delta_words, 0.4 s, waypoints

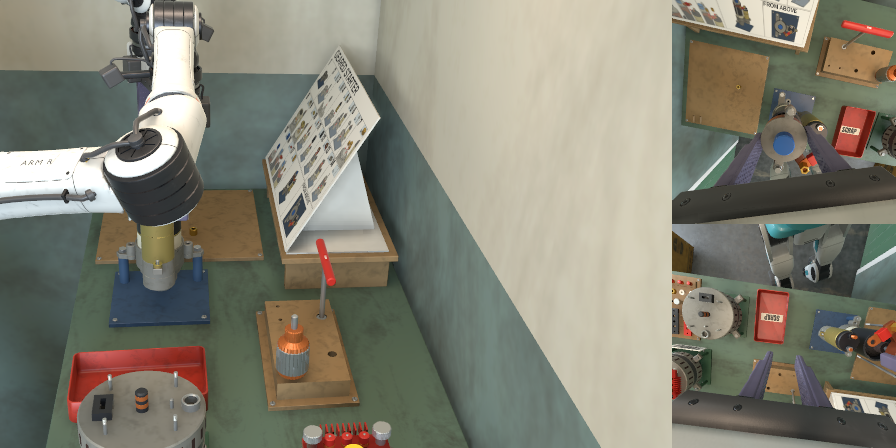R -189 562 1089, 0 100 -1, -15 1 99, 41. L -264 573 1309, 0 100 0, 49 0 -87, 75. Base. Camera 846, 3 47 88, 100 -7 0

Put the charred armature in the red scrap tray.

R left 45 down 7 away 131 tipaway 0 L left 8 up 6 away 131 tipaway 0 close 10 B500500500
